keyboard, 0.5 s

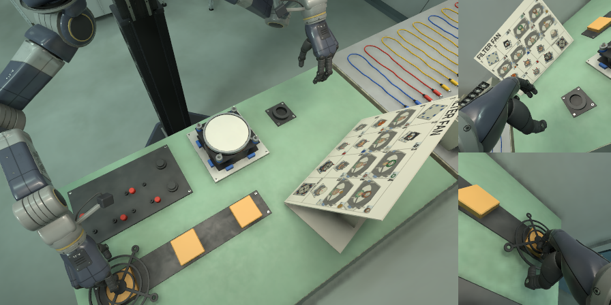R -291 667 29, 2 100 -3, 51 -4 -86, 25, tips 16 19 107, 17 75 107, 7 44 74, -10 40 66, -21 39 60. L 247 534 567, 0 100 -1, -51 1 86, 62, tips 15 -8 124, 23 -85 125, 6 -85 125, -10 -40 66, -22 -39 60. Base. Camera 680, 0 88 47, 100 0 0

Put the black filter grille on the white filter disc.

R> f2 x7 thumb 0 3 -2 index 1 -6 -1 middle 0 0 -2 ring 0 0 -2 little 0 0 -2
